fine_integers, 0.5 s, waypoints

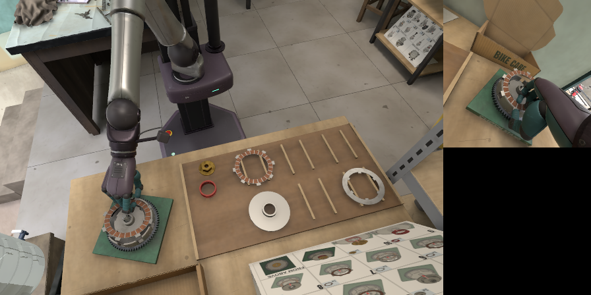R 599 -254 47, 19 -8 -98, 89 -41 21, 6, tips 18 31 107, 19 60 108, 7 44 66, -10 41 59, -21 41 53. Camera 911 -68 689, -53 11 -84, 29 95 -6
59900,-25439,4664,24909,15992,1785,601,1821,3122,10706,1852,6002,10778,663,4443,6641,-969,4116,5918,-2149,4055,5344

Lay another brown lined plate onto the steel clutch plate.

59920,-25443,4698,24441,15697,2243,1281,1814,2619,10708,1808,6428,10786,661,4354,6634,-974,4127,5906,-2122,4058,5333
